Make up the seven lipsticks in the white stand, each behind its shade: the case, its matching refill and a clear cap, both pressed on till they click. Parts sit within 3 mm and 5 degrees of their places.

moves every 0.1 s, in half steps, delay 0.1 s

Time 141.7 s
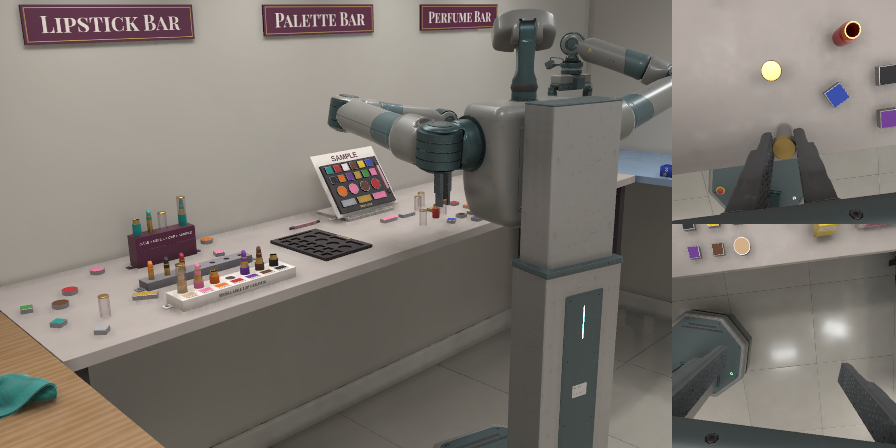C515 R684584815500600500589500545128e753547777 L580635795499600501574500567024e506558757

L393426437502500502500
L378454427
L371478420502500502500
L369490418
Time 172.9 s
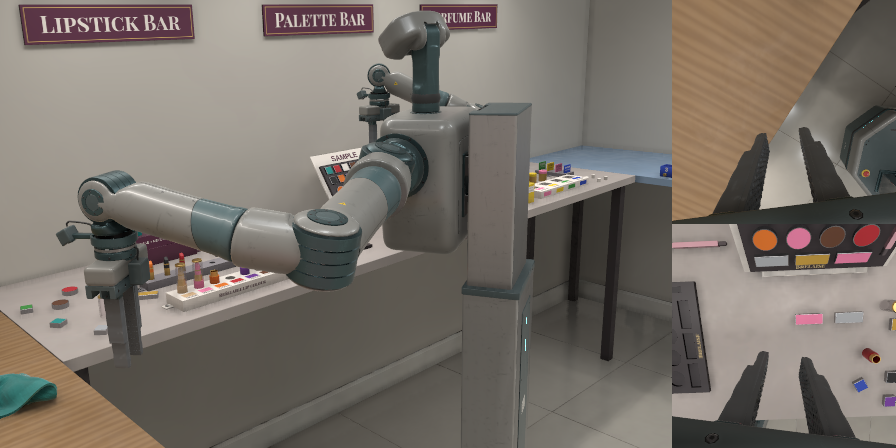C515 R533603814500600500587500550036e608573800 L414626507500600500513500599035e495576486

R575560561502558500500
R582558558502556500500
R579552548502552500500e560512467
R578550542502550498500e558500467
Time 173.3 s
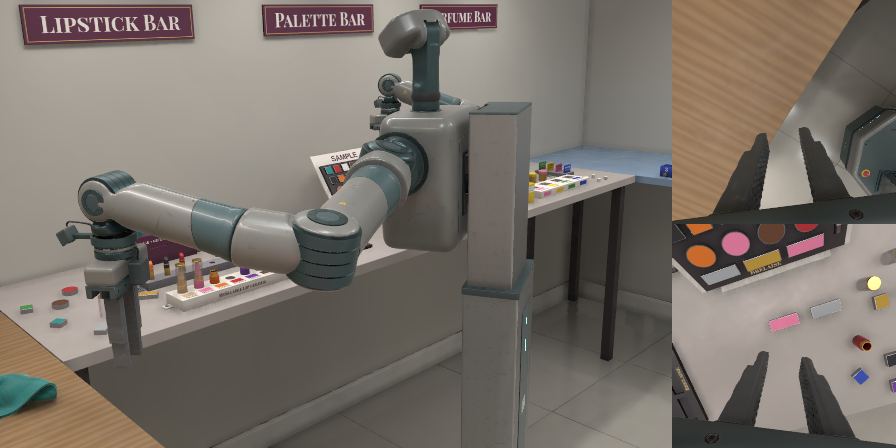C515 R543612822500600499597500524036e617576796 L414626507500600500513500599035e495576486

R578550536500550498500e563486463
R581548532502550498500e561488461 Le498492500
R583548526502550500500
R584548522502550500500
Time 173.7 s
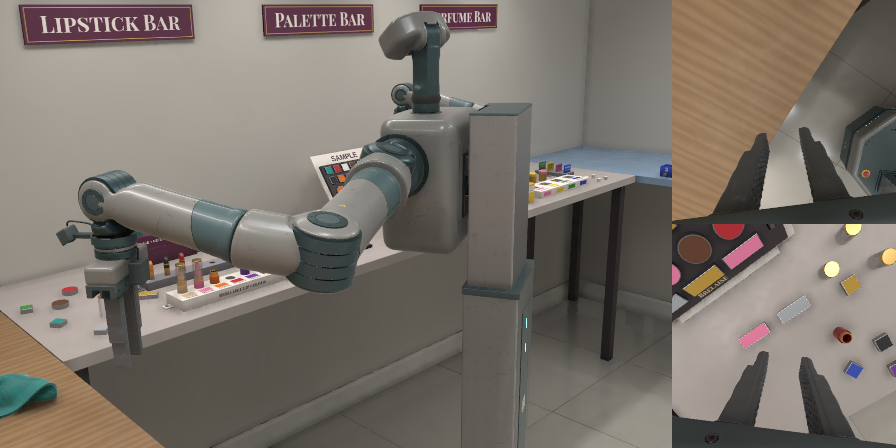C515 R555620829500600499600500496036e627575790 L414626507500600500513500599035e494576487

R584550518500550500500
R585550514500550500500
R581548510500548500500
R578546507500544500500e545514459
